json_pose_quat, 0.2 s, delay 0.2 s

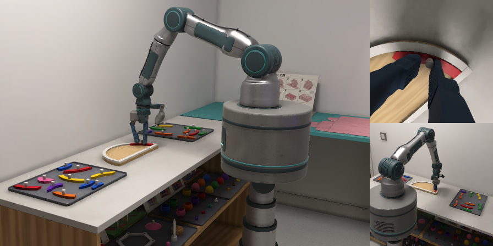R 551 -264 796, 0 0 -100, -100 -8 0, 18. Base. Camera 147 1602 1332, 11 -97 -23, -99 -11 2
{"arm": {"position": [0.551, -0.264, 0.796], "rotation": [0.000, -0.733, 0.680, 0.002], "gripper": 0.018}, "base": [0.000, 0.000, 0.000]}

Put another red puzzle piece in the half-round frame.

{"arm": {"position": [0.559, -0.247, 0.837], "rotation": [0.001, -0.732, 0.681, 0.001]}}
